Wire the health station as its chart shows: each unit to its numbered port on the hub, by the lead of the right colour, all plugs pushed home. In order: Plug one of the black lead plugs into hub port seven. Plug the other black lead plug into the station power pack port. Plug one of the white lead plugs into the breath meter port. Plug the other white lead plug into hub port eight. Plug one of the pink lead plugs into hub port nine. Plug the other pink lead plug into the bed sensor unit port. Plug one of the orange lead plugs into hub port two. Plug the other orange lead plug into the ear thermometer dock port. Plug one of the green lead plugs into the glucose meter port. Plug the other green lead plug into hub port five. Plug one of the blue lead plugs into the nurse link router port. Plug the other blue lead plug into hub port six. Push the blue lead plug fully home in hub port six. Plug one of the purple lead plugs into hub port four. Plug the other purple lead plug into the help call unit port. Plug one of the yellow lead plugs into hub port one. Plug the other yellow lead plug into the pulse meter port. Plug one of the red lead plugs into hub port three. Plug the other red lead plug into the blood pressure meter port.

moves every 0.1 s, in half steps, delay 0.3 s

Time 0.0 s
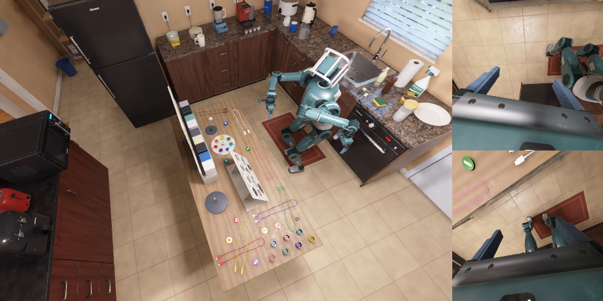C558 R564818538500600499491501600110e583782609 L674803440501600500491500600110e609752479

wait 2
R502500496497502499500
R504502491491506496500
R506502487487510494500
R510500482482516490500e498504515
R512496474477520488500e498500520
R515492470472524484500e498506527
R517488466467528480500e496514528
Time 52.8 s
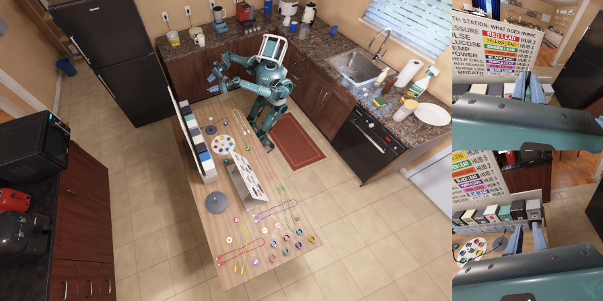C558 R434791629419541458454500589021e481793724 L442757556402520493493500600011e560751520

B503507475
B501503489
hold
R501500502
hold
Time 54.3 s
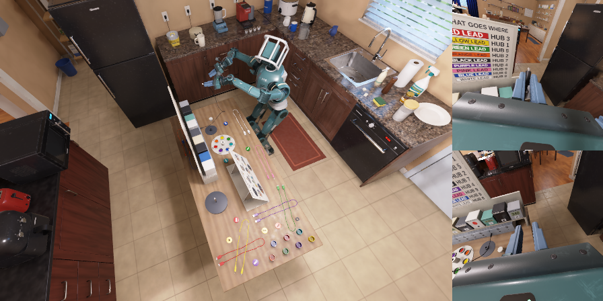C558 R435791643414541469466500594021e494793731 L434757569402519506506500600011e547751519

L492502390501472497500e518502484
L493502376500468496500e519500486
L493506376501468495500e513504487
L492522386502472492500e504510488
L492540402501476490500e498514492
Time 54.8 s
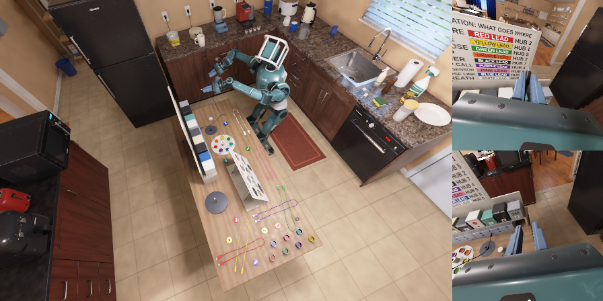C558 R435791643414541469466500594021e494793731 L433758546403522486485500599011e550752515

L491560424504480488500e491518494
L491576442505484485500e485522495
L490596464507490481500e482526497
L490614480508494479500e477532497
L489624490509498476500e474534499
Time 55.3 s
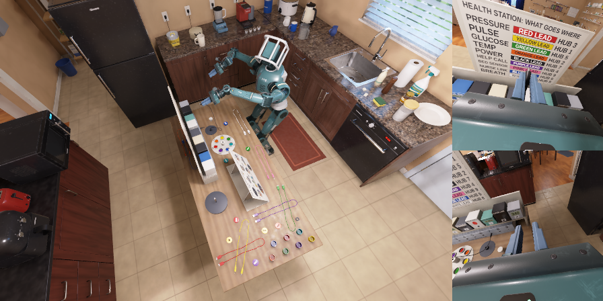C558 R435791643414541469466500594021e494793731 L430771521411532467465500594011e549756513

L491628496511500475500e472534503
L491628501511500475500e468540505
L491630501509500476500e466544509
L490632499509500476500e463548513
L490630499511500475500e463554516
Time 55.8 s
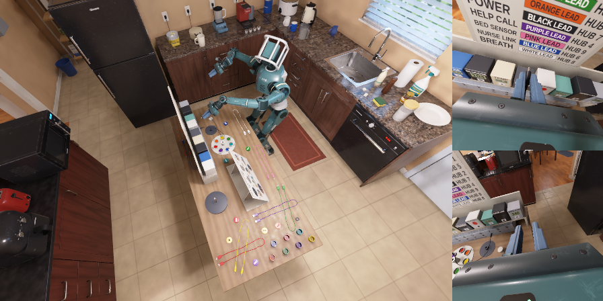C558 R435791643414541469466500594021e494793731 L428805518422554468462500593011e542766513

L490622499510500478500e463552520
L492610498508500479500
L491578496
L488542496502500496500
L492514498
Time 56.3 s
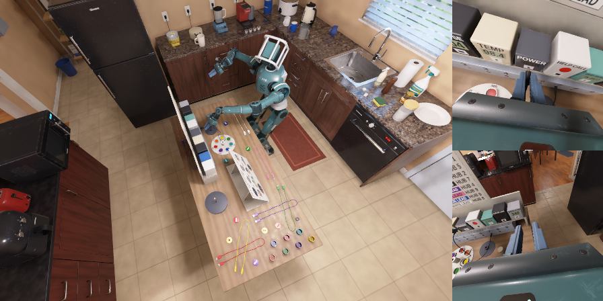C558 R435791643414541469466500594021e494793731 L425839518437573474462500592011e531781518

hold
L502500499
hold
L499500498
L493506500
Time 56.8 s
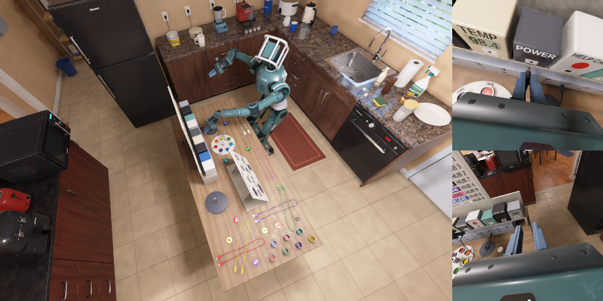C558 R435791643414541469466500594021e494793731 L423845517438574475462500593011e529785520

L487514501
L486510499
L486502499
L488498496
L488500496
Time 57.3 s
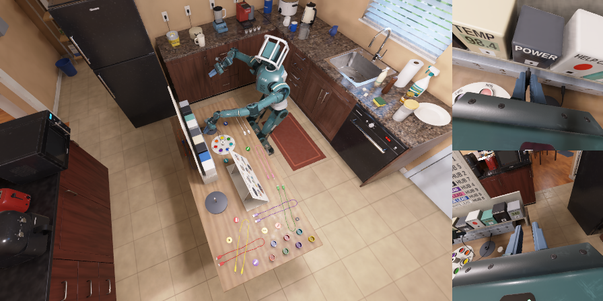C558 R435791643414541469466500594021e494793731 L421847517438574475462500593011e527787522

L488500496
L490500495
L489500493
L486500492498500501500
L483500492
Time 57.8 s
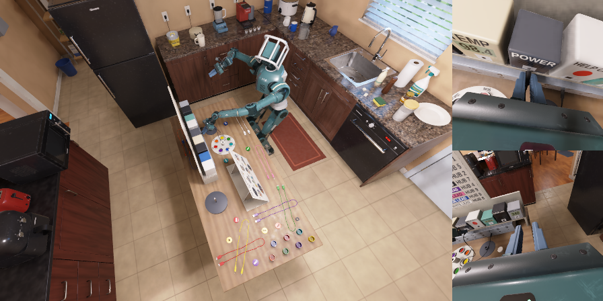C558 R435791643414541469466500594021e494793731 L418847516438575475462500593011e525789524

L483500492
L489500493
hold
hold
L494500494
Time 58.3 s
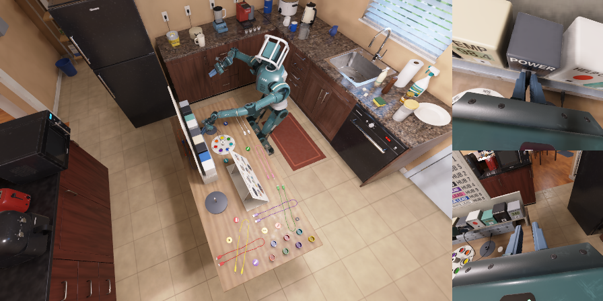C558 R435791643414541469466500594021e494793731 L417847515439575475462500593011e523791527

L498500497499500503515
L501500497499500503510
hold
hold
L500498500
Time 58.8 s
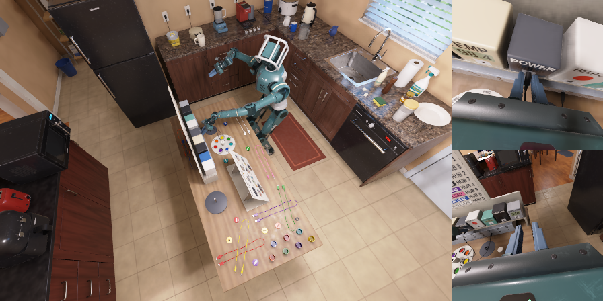C558 R435791643414541469466500594021e494793731 L416847515438575475463500593024e524790526

L505490501
L512480504
L521460508499500503500e519460477
L525438511499500505500e526446473
L523412507496500512500e535442469
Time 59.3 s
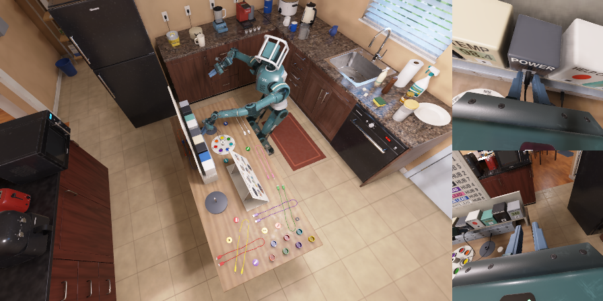C558 R435791643414541469466500594021e494793731 L418845516438574475462500593021e526788524

L518394503493500519500e539440472
L515386502492500521500e539444476
L514382503492500521500e540450481
L513376502491500524500e536452485
L514378501489500525500e538454489
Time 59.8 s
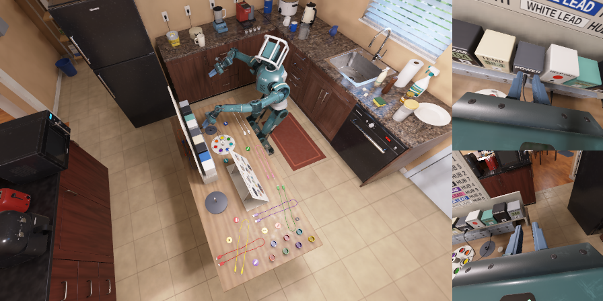C558 R435791643414541469466500594021e494793731 L424820517428563471463500593021e535772516

L515378502489500525500e536458490
L515380502491500524500e533464492
L518388503492500521500e532468495
R501502497 L524404504493500519500e534474494
R501500495 L533424508493500516500e537480487
